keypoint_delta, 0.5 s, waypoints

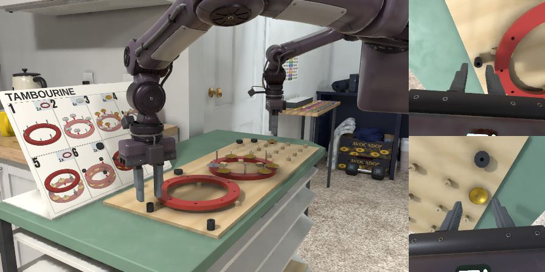R 267 267 1324, 0 100 -1, 2 1 100, 51. L -118 281 698, 0 100 0, 83 0 55, 30. Base. Camera 334, 0 22 98, 100 0 0

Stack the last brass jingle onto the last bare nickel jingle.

R500540502499501501499500501 L500500500 B500500500
